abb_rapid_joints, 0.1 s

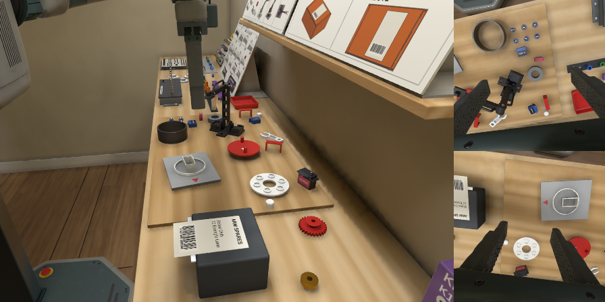R joints 106 33 -95 116 -78 87 -99, 524 -111 245, 3 0 -100, -3 100 0, 68. L joints 99 57 -83 117 101 -101 61, 516 312 261, 0 0 -100, 0 100 0, 128. Torso joints 692. Camera 522 -689 433, 9 88 -47, 99 -10 0
T_ROB_R: MoveAbsJ [106.5,32.6,-95.0,115.6,-77.8,87.0,-99.4], vmax, fine, tool0;
T_ROB_R: g_MoveTo 68.2;
T_ROB_L: MoveAbsJ [99.0,57.4,-82.8,117.0,101.2,-100.8,61.0], vmax, fine, tool0;
T_ROB_L: g_MoveTo 128.0;
Set_torso [692.2];

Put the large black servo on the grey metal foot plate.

T_ROB_R: MoveAbsJ [102.6,33.2,-96.4,113.8,-87.6,82.8,-105.7], vmax, fine, tool0;
T_ROB_L: MoveAbsJ [99.0,57.4,-82.8,117.0,101.2,-100.8,61.1], vmax, fine, tool0;
